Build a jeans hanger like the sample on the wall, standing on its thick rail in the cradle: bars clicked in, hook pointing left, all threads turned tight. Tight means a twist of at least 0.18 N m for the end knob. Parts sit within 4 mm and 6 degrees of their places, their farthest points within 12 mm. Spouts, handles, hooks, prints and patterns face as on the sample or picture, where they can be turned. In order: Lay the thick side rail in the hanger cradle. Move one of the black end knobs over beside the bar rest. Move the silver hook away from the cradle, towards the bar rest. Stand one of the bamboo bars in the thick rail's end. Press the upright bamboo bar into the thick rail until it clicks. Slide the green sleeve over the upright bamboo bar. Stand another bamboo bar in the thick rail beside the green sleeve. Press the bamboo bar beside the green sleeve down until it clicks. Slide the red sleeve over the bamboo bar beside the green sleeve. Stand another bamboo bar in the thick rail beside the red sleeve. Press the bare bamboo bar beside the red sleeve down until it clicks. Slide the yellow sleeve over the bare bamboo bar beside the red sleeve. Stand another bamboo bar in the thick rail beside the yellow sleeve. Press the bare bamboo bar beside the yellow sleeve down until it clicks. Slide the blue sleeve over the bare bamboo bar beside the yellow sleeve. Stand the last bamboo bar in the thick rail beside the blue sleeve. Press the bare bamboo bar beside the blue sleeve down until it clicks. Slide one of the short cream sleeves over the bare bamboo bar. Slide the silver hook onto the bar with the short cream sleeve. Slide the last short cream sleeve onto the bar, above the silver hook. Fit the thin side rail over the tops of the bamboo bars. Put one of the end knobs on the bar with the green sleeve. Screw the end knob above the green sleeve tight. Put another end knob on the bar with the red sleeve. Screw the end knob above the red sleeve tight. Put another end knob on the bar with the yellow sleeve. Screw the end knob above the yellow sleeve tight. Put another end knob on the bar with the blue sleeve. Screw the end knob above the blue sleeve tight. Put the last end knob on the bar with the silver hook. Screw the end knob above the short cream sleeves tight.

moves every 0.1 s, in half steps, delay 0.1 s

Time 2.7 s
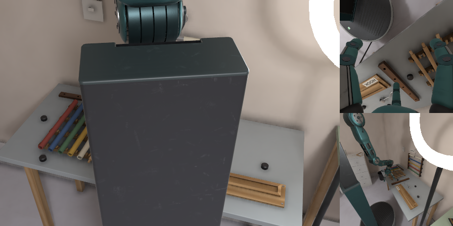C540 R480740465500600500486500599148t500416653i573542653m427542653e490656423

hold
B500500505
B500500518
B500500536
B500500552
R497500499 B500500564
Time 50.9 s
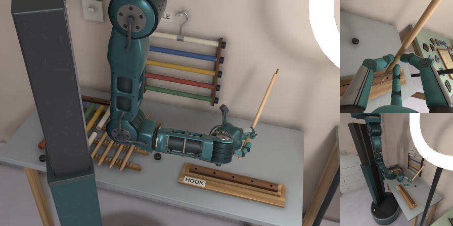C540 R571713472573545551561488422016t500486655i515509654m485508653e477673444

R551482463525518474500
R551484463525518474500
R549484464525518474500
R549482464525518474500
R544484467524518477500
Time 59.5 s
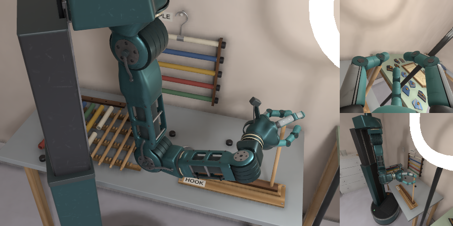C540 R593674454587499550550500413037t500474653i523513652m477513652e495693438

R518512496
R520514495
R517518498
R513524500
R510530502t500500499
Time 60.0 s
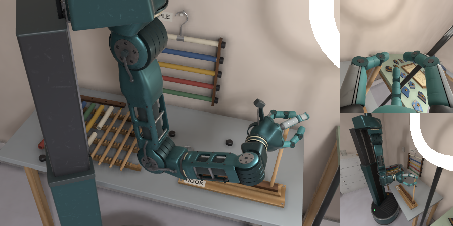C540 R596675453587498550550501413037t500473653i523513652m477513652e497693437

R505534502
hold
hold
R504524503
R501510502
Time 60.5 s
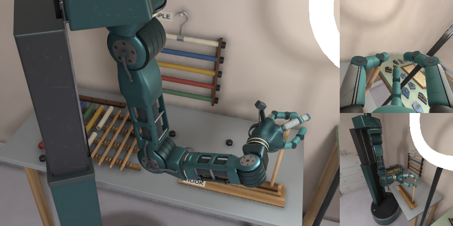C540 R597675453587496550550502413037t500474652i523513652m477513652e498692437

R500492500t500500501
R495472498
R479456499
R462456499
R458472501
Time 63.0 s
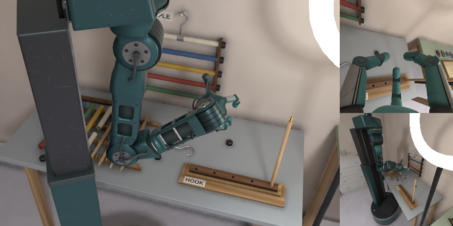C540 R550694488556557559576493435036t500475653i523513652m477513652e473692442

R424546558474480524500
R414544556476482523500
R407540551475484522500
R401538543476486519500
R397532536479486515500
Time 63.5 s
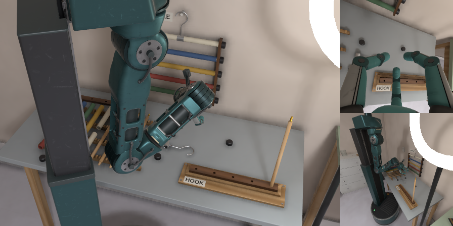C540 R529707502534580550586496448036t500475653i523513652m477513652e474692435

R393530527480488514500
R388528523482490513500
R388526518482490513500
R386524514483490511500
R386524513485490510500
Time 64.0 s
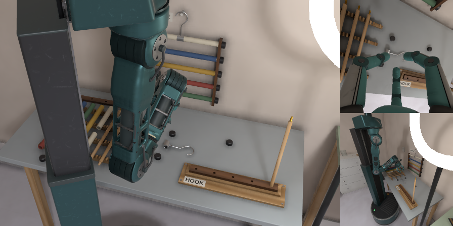C540 R498715508519592535591497458036t500475653i523513652m477513652e481692426

R386524510485492510500
R386522508485492510500
R385522506485492510500
R385522506487492509500
R386522506487494509500
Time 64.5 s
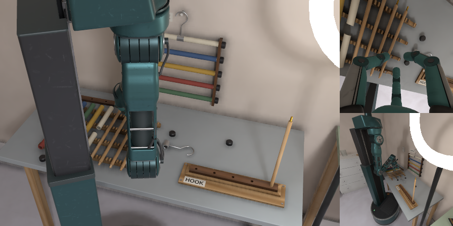C540 R472721510512596524593498464036t500475653i523513652m477513652e488693430

R386524504487494509500
R386524504487494509500
R386526504486494507500
R387528503486494507500
R389532502487496506500
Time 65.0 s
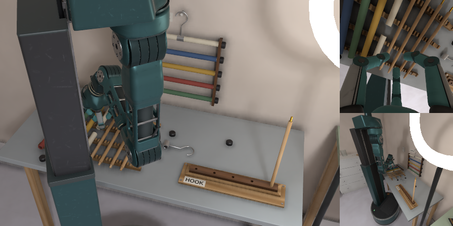C540 R442727510505599512595499469036t500475653i523513652m477513652e486693444

R393536500487496506500
R404538501489496505500
R422538501492496506500
R449532501494498505500
R470524499
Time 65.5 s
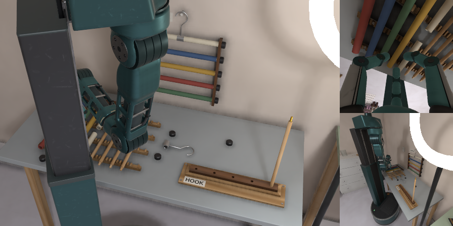C540 R416737509502600502596499472036t500475653i523513652m477513652e475692455

R487510500
hold
hold
hold
R501508502
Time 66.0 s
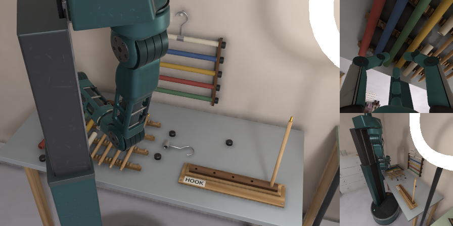C540 R412739509500600500596500473036t500475653i523513652m477513652e474691456

R501518502
R503530501
R503540501
R500544500
R500540500
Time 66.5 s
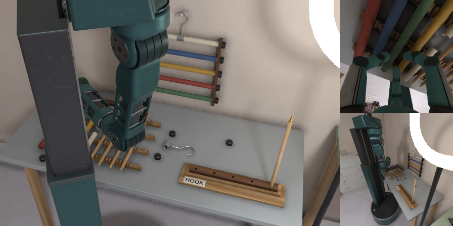C540 R413747510500600500596500473036t500475653i523513652m477513652e474691456

R500530500
R500522500
R500512500
hold
hold
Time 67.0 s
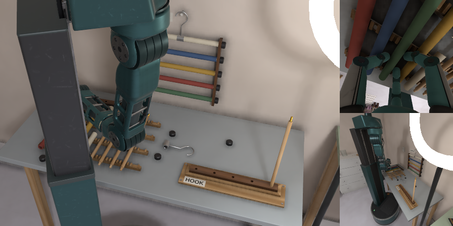C540 R413752510500600500596500473036t500475653i523513652m477513652e474691456

hold
R500498500
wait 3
Rt500505502i496498501m504498501
hold
Rt500507500i495497500m505497500
Rt500509498i494497499m506496499
Rt500511497i494497499m507496498
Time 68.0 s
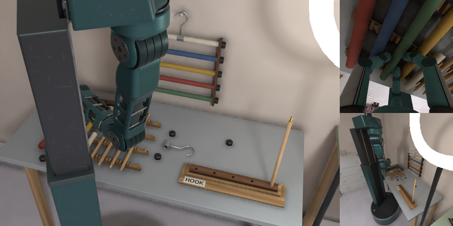C540 R413752510500600500596500473029t500478655i520512653m480512654e474691456

Rt500511497i494496499
Rt500513496i493496498
Rt500515494i492495497
Rt500517492i491495496
hold
hold
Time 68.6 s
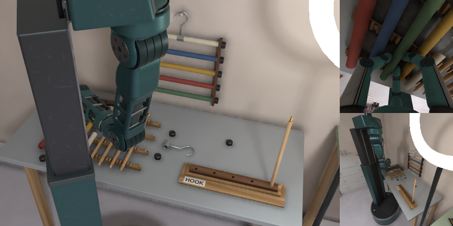C540 R412752510500600500596500473027t500480655i519511654m480511654e474691456

R502488499
R502474499
R500454500
R507440501
R532432502504500498500
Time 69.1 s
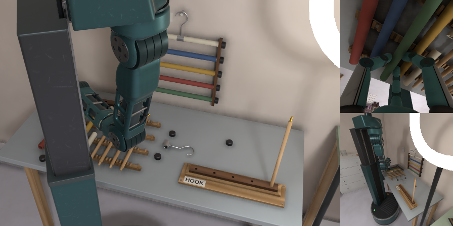C540 R413747509500600500596500473027t500481655i519511654m480512654e474691456

R564434502507502496500
R589442500511504495500
R606452501513506494500
R612462500512506492500
R614468501513506491500
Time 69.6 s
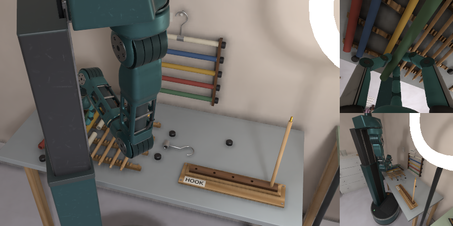C540 R432731510503600509595500470027t500481655i519511654m480512654e484693447

R614472501513506491500
R614474501515506490500
R614476499515506490500
R615476498515506490500
R615476498515508490500
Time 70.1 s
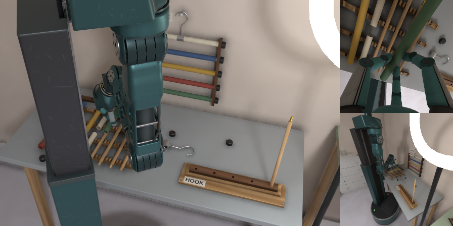C540 R462723511510597521593498464027t500481655i519511654m480512654e489693433

R617478497517508489500
R614478496516508487500
R615476494516508487500
R615474494516508487500
R617474493518510487500
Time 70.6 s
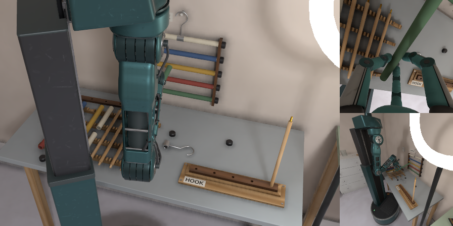C540 R492717510520592533591496458027t500481655i519511654m480512654e482692425

R616474491518510487500
R614472486518510487500
R612470482520510486500
R609466477521512483500
R606462469522512482500
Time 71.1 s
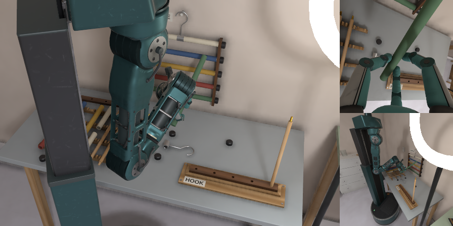C540 R518710507531584545587494450027t500481655i519511654m480512654e476692430

R603458464521514480500
R599454457523516479500
R595450452523516479500
R588444449522518478500
R583440447522520478500
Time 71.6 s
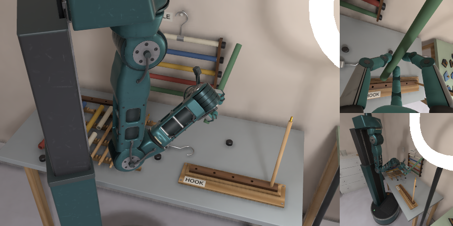C540 R545699498549567556579492439027t500481655i519511654m480512654e476693439

R577436444521520476500
R573432441521520476500
R569430441521520476500
R566428440521522476500
R563428439521522474500
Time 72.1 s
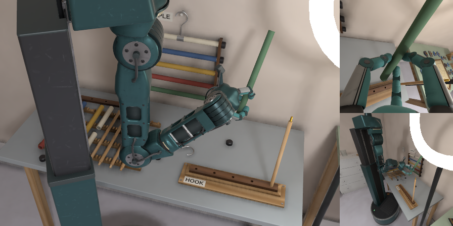C540 R567679482572541556564491424027t500481655i519511654m480512654e485693442

R563426437521522474500
R563428435521522474500
R563436433519524475500
R560454436518522478500
R553472444517520480500
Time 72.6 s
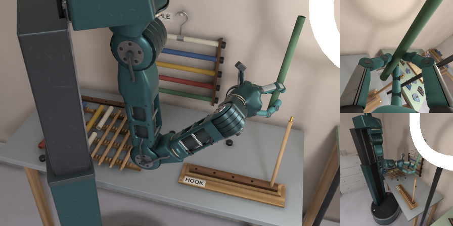C540 R582662467587517547549493413027t500481655i519511654m480512654e492693440

R538490461511514486500
R525502474506510490500
R512504487
hold
hold
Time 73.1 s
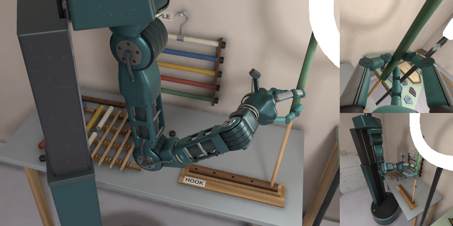C540 R591659458592503538538496408027t500481655i519511654m480512654e494693439

R501504502502500499500
R504508503504500500500
R504514503
R501518502
R498524501
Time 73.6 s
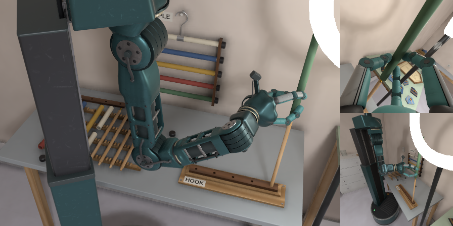C540 R592661458593502538538498407027t500481655i519511654m480512654e492693440

R498528501
R500526500
R500522500
R500512500
hold
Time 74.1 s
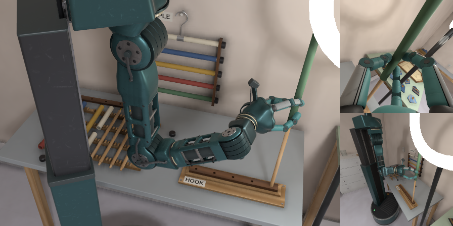C540 R592667458593502538538498408027t500481655i519511654m480512654e489693441

hold
R499512498502500499500
R498526496504500498500
R498552496506500499500
R499574498506500499500
R500598500
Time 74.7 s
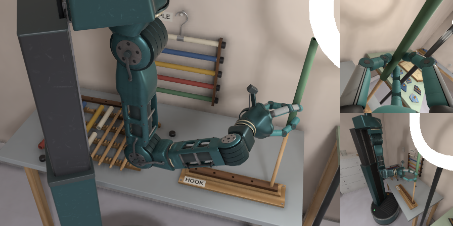C540 R592674458592500538538501408027t500481655i519511654m480512654e485693442

R500608500
R500614500
R500614500500500500500
R500616500
R500614500
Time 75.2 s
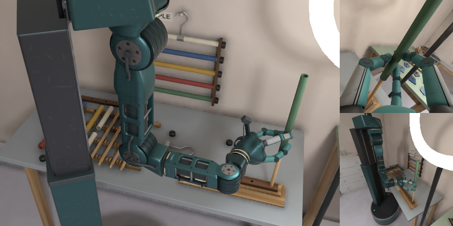C540 R592702458592499538538502408027t500481655i519511654m480512654e485693443

R500614500
R500612500
R501602502
R501586502
R500562500
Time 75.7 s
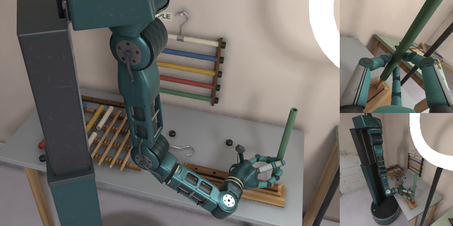C540 R592730458592498538538501408027t500481655i519511654m480512654e496693438

R500540500
R500520500
hold
hold
hold
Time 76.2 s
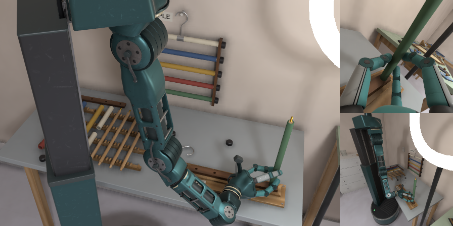C540 R592737458592499538538501408027t500481655i519511654m480512654e501692436

Rt500508497i496497498m503498499
Rt500501500i499500500m501500500
Rt500499500i501500500m499500500
Rt500499500i501501500m498501500
Rt500499499i502501500m498501500
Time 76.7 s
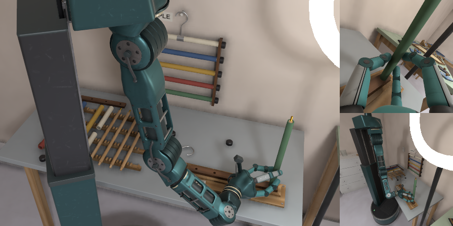C540 R592737457592499538538501408030t500478655i520512654m479512654e501692436

Rt500498499i503502500m497502500
Rt500492498i507504499m493504499
Rt500492498m492504498
Rt500495499i503501499m497502499
Rt500499499i500500499m501499499
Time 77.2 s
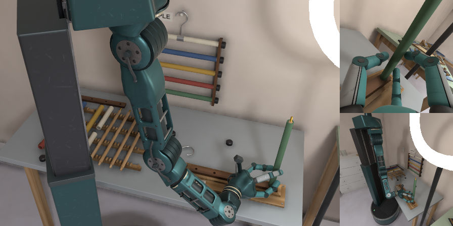C540 R592737458592499538538502408045t500470653i526515653m472516653e501692436

R495500498t500501500
R486500494i499499500
R469500487t500501500
R451498482m501499500
R439494490495494507500
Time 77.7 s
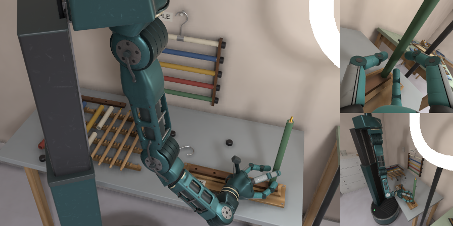C540 R587737456592499538538502408042t500471653i525515653m474515652e496693438

R436488510484486517500
R435482526475478526500
R433480545466472535500
R435480562459468543500
R435480575454464547500
